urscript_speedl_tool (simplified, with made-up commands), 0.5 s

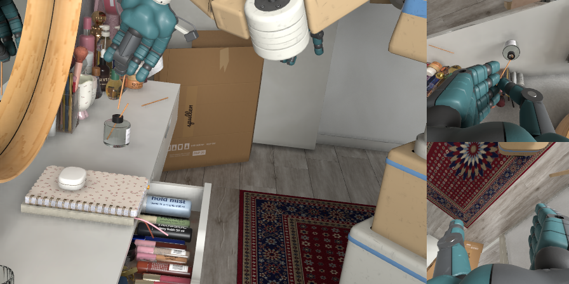R 337 511 2035, 0 100 0, -74 0 -67, 156, tips 0 -96 181, 43 93 184, 14 93 184, -14 93 184, -43 93 184. L -152 423 1402, -35 91 22, -29 12 -95, 0, tips 0 13 180, 43 -6 183, 14 -6 183, -14 -6 183, -43 -6 183. Camera 605, 4 39 92, 99 -11 0

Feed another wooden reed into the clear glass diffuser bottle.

right: speedl(in_tool([0.000, 0.000, 0.000, 0.00, 0.00, 0.00]), a=5)
right: rq_move(0)
right: set_thumb([0.000, 0.000, 0.000])
right: set_index([0.000, 0.000, 0.000])
right: set_middle([0.000, 0.000, 0.000])
right: set_ring([0.000, 0.000, 0.000])
right: set_little([0.000, 0.000, 0.000])
left: speedl(in_tool([0.010, 0.000, 0.016, 0.00, 0.00, 0.00]), a=5)
left: rq_move(255)
left: set_thumb([0.000, 0.000, 0.000])
left: set_index([0.000, 0.000, 0.000])
left: set_middle([0.000, 0.000, 0.000])
left: set_ring([0.000, 0.000, 0.000])
left: set_little([0.000, 0.000, 0.000])
